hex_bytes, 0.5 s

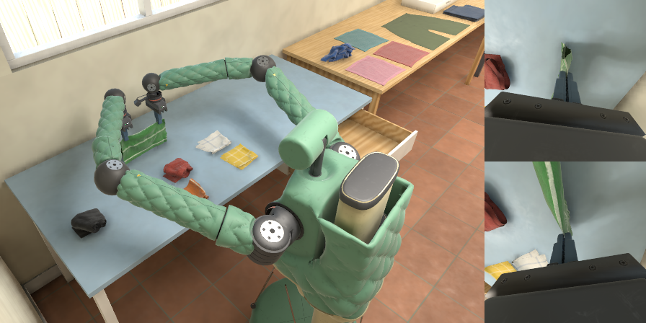R -411 1093 1549, 0 100 0, -70 0 71, 2. L -545 1093 1418, 0 100 0, -71 0 71, 2. Base. Camera 2031, -1 66 75, 100 1 0

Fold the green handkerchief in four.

7ADAB2759801800816FFF7A7ACF7628037FF818FF9800800800
